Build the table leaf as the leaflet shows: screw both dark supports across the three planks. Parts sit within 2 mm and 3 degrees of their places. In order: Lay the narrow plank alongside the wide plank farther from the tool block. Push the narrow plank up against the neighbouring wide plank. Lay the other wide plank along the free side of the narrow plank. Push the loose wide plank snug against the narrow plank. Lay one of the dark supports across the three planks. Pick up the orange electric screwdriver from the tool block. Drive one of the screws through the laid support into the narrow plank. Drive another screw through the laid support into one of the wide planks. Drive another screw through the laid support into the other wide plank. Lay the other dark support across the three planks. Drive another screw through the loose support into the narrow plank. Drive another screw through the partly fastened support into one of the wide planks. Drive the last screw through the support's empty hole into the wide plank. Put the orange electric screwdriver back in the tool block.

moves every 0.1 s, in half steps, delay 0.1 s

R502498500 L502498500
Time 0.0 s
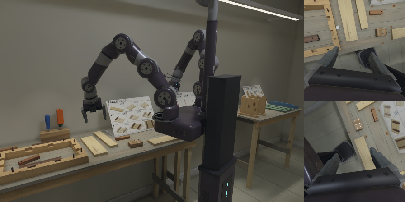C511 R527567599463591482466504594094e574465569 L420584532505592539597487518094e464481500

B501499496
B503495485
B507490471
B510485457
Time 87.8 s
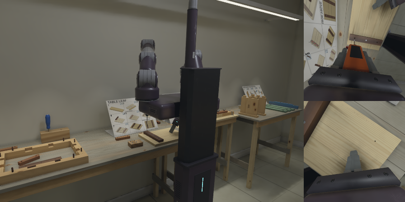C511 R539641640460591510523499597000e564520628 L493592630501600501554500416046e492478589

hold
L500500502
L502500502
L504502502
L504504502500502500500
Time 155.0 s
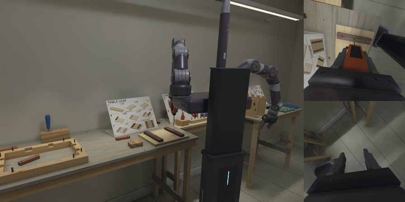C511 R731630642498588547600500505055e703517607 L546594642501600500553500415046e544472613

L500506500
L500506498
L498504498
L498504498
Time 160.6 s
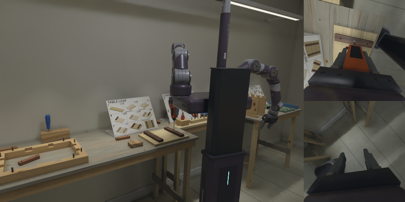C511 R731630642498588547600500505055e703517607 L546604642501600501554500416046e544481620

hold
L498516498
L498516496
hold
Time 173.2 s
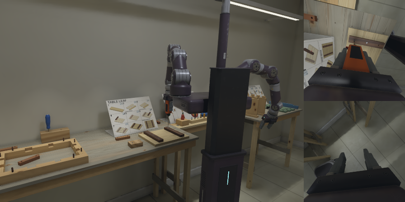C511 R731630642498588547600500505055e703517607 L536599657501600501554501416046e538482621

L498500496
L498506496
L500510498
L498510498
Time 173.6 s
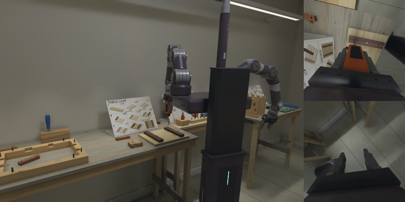C511 R731630642498588547600500505055e703517607 L536600657501600501554501416046e537483621

L498512496
L498516496
L498518496
hold
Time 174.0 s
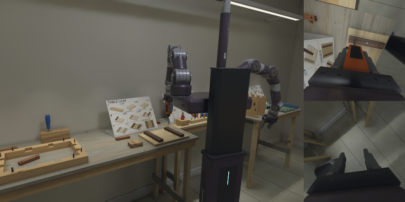C511 R731630642498588547600500505055e703517607 L537601657501600502554501416046e537483622

L498520498
hold
L498520496
L496516494
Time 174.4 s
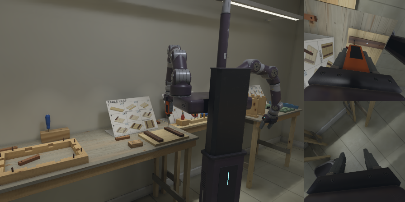C511 R731631642498588547600500505055e703517607 L537601658501600502554501416046e538484622

L498518496
hold
L498520498
hold
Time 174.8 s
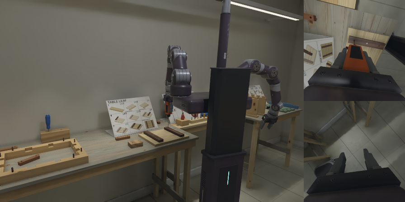C511 R731630642498588547600500505055e703517607 L537602657501600502554501416046e538484622

hold
hold
L496520498
hold
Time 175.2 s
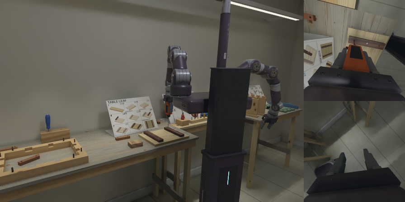C511 R731630642498588547600500505055e703517607 L537602657501600501554501416046e538485622

hold
L498520498
hold
hold
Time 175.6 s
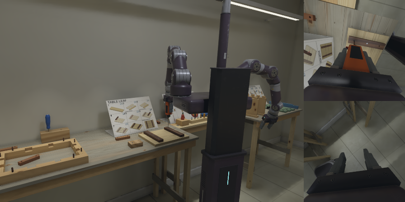C511 R731630642498588547600500505055e703517607 L537602657501600501554501416046e537485623

L498520496
hold
L498520498
hold
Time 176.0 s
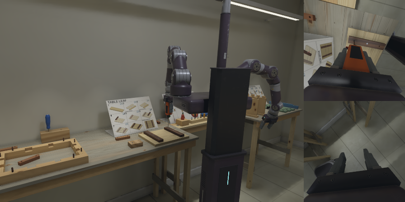C511 R731630642498588547600500505055e703517607 L537603657501600502555501416046e537485623

hold
L496520498
hold
hold
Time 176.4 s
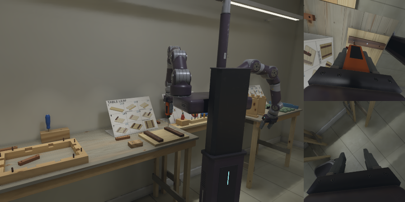C511 R731630642498588547600500505055e703517607 L537603657501600501555501416046e537486623

L498520498
hold
hold
L498520498
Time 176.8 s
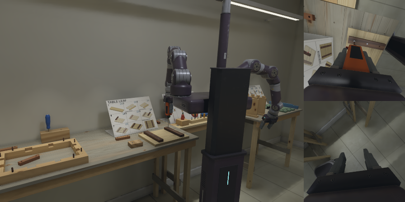C511 R731630642498588547600500505055e703517607 L537603657501600501555501416046e537486623

hold
hold
hold
L498520498
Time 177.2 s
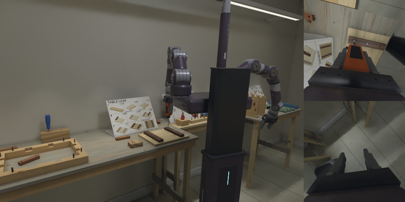C511 R731630642498588547600500505055e703517607 L537604657501600501555501416046e537486623

hold
hold
L496520498
hold
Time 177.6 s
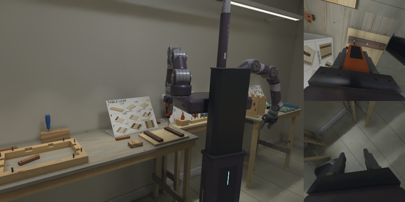C511 R731630642498588547600500505055e703517607 L537604657501600501555501416046e537486623

hold
hold
hold
L498508498
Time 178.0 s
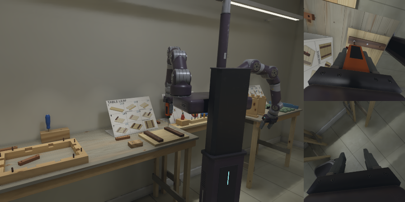C511 R731630642498588547600500505055e703517607 L537604657501600501556501417046e537486623

L498496496
L496478496
L492464492
L478456476
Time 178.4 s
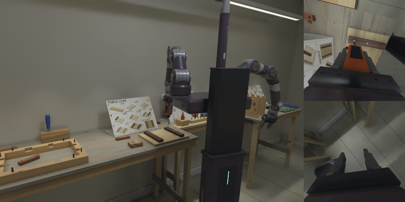C511 R731630642498588547600500505055e703517607 L536602657501600501554501416046e537485622

L465460457
L447472441
L433486427
L424494416
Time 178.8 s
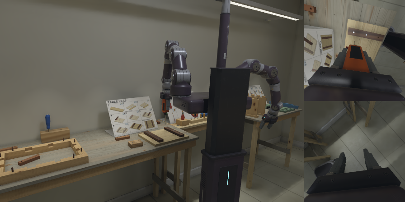C511 R731630642498588547600500505055e703517607 L527595647501600502554501416046e533477616

L422496414498502500500
L424496414
L424496412
L422496412
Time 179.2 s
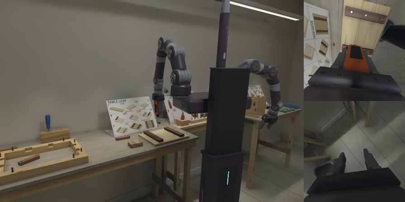C511 R731630642498588547600500505055e703517607 L511594629502600502553501415046e521472607

L422496414
L422496414
L424498412
L422498412
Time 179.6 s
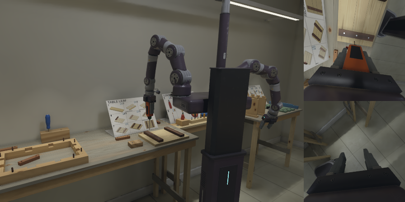C511 R731630642498588547600500505055e703517607 L495594611502600502553501415046e509470596

L424498414498502502500
L424496414
L424498416
L428502423
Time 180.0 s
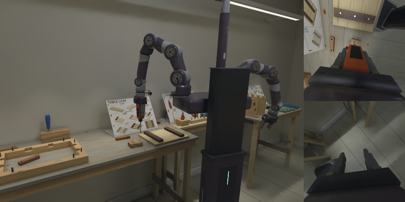C511 R731630642498588547600500505055e703517607 L479593593502600502552501415046e499470582

L437508433
L455516449
L473522469
L486522486
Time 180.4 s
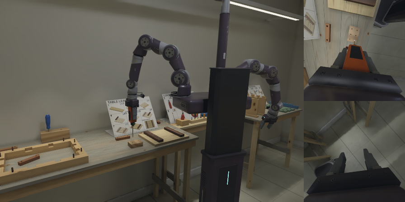C511 R731630642498588547600500505055e703517607 L467596580501600502552501415046e491473572

L494516496
L498508500
hold
hold
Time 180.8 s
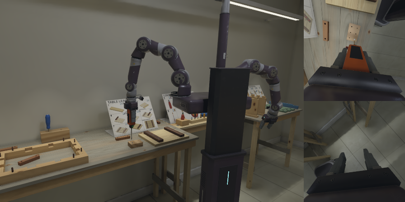C511 R731630642498588547600500505055e703517607 L466600579501600501552500415046e487477572

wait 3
L500498500
hold
L500498500
hold
hold
L502502502
L504506504
L504510504500498500500
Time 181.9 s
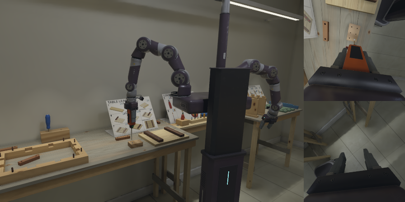C511 R731630642498588547600500505055e703517607 L466600579501600501552500415046e487477572

L504512502
L502514502500498500500
L500512500
L500512500
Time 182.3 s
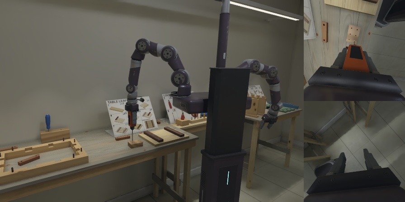C511 R731630642498588547600500505055e703517607 L467603580501600501553500415046e486479574

L500512498
L500514498
hold
hold
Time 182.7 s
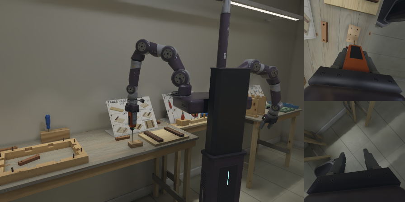C511 R731631642498588547600500505055e703517607 L468604580501600501553501415046e485481574

hold
L500506500
L500500500
L498492500
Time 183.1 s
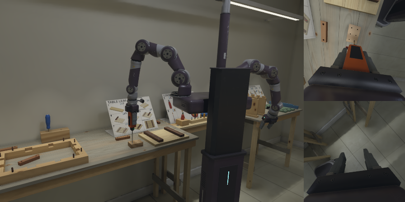C511 R731631642498588547600500505055e703517607 L467604580501600501554500416046e485480574

L498482500
L498472500
L500468500
L500464500
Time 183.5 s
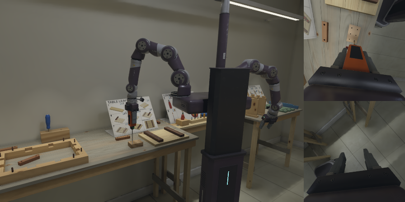C511 R731630642498588547600500505055e703517607 L467601580501600501553500415046e487478573

L500462500
L502460500
L508458504
L530466517
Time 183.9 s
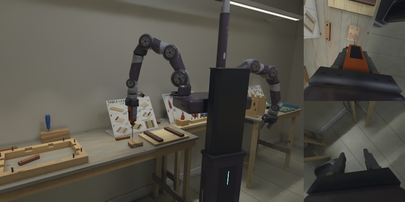C511 R731630642498588547600500505055e703517607 L468593580501600501553500415046e492472572

L557476529
L581486540
L595492548
L599496550
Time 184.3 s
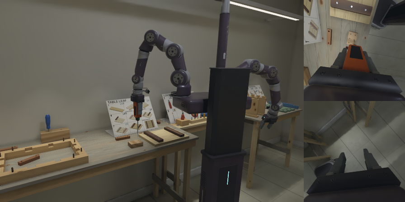C511 R731630642498588547600500505055e703517607 L479588586500600501554500416046e501466576

L601496550
L599494548
L599494548
L597494550
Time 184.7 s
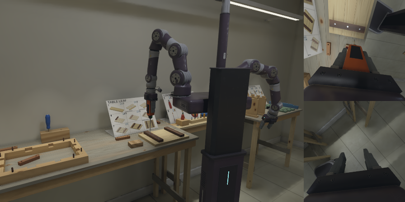C511 R731630642498588547600500505055e703517607 L501587597500600500554500416046e513463585

L597494552
L597494552
L599492550
L599492552
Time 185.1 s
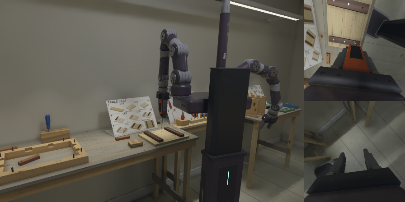C511 R731630642498588547600500505055e703517607 L522587608500600501553500415046e527462595

L597492552
L597494552
L591498548
L569510535
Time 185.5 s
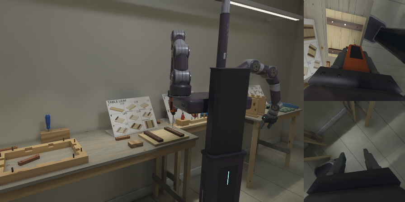C511 R731630642498588547600500505055e703517607 L544587620500600501553500415046e543462601

L544522523
L520524510
L504518502
L500510500
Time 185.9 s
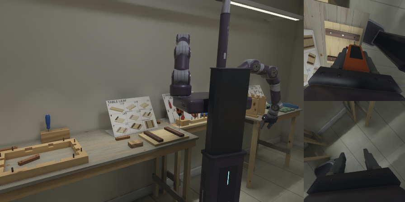C511 R731630642498588547600500505055e703517607 L555591625501600500553500415046e550466606

hold
hold
hold
L498498498
L498500498
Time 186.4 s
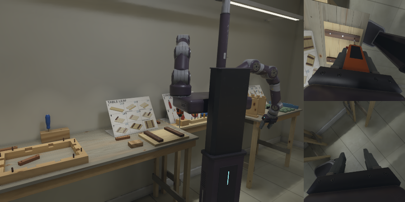C511 R731630642498588547600500505055e703517607 L555592625501600501553500415046e551468607

L500502498
L502504500
L502506500
L502508500
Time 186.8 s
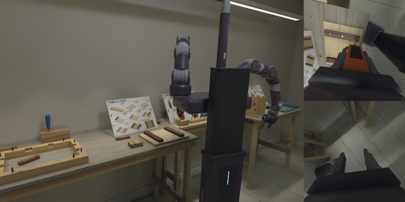C511 R731630642498588547600500505055e703517607 L555593626501600501553500415046e551468608

L502508500
L500508500
L500506498
L498506498
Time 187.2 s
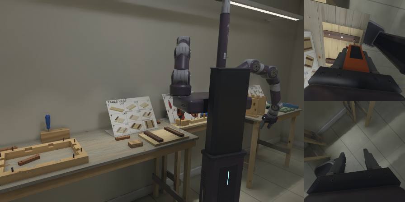C511 R731630642498588547600500505055e703517607 L556595626501600501553500416046e552470610

L498504498
L498504498500500500500
L498504498
L498506498
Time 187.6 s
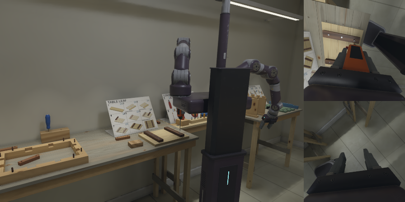C511 R731630642498588547600500505055e703517607 L556597626501600501553500415046e552472611

L498508498
L498508498
L498506498
L498504498
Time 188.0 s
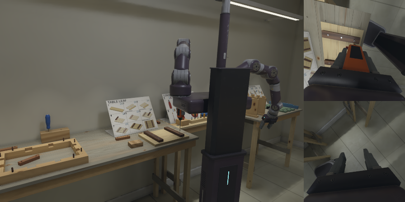C511 R731630642498588547600500505055e703517607 L556599626501600501553500416046e552474612

hold
hold
hold
hold
